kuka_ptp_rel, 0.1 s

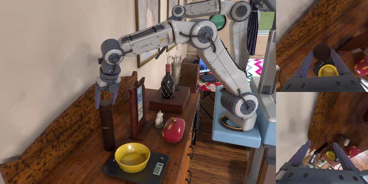R joints -15 -2 98 23 48 -107, 720 0 358, 49 43 -75, -76 -21 -62, 80. L joints 31 29 76 25 66 106, 786 378 220, 35 -24 -91, -56 -83 0, 59. Torso joints 918. Camera 388 981 554, 36 -85 -38, -93 -37 -4

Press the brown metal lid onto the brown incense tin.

R: PTP_REL {A1 -0.01, A2 0.09, A3 -0.07, A4 -0.01, A5 0.00, A6 0.02}
L: PTP_REL {A1 -0.01, A2 0.17, A3 0.24, A4 0.08, A5 -0.37, A6 -0.18}
L: GRIP(48.6)
